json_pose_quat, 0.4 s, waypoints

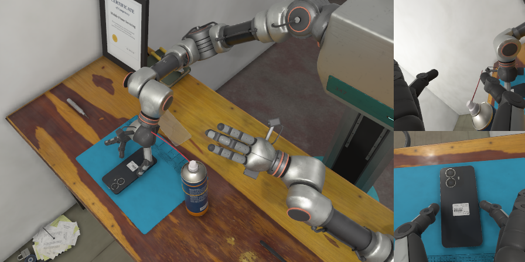R 621 -450 38, 59 -2 -81, -3 -100 0, 71, tips 0 -45 145, 23 99 132, 0 44 147, -23 99 132. L 515 -205 305, 38 -89 25, -44 -42 -80, 75, tips 0 47 145, 23 -101 130, 0 -45 146, -23 -101 130. Camera 865 129 975, -40 -44 -80, -70 71 -4
{"right": {"position": [0.621, -0.450, 0.038], "rotation": [0.005, 0.951, -0.012, 0.309], "gripper": 0.071, "thumb": [0.000, -0.045, 0.145], "index": [0.023, 0.099, 0.132], "middle": [0.000, 0.044, 0.147], "ring": [-0.023, 0.099, 0.132]}, "left": {"position": [0.515, -0.205, 0.305], "rotation": [0.077, 0.295, -0.534, 0.788], "gripper": 0.075, "thumb": [0.000, 0.047, 0.145], "index": [0.023, -0.101, 0.130], "middle": [0.000, -0.045, 0.146], "ring": [-0.023, -0.101, 0.130]}}

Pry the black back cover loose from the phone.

{"right": {"position": [0.622, -0.449, 0.035], "rotation": [0.004, 0.951, -0.008, 0.309], "index": [0.023, 0.104, 0.129], "ring": [-0.023, 0.104, 0.129]}, "left": {"gripper": 0.076, "index": [0.023, -0.102, 0.129], "ring": [-0.023, -0.102, 0.129]}}
